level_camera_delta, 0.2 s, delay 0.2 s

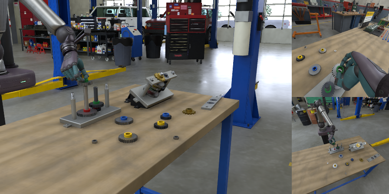R -240 240 1092, 48 87 -6, -12 0 -99, 12, tips 18 28 107, 18 64 108, 7 45 63, -10 43 56, -22 42 51. Base. Camera 1256, 0 27 96, 100 0 0

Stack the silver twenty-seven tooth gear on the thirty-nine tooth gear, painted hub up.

R500522500500499500488t501518491i503482489m500500500r500499501l500500500 B500500500
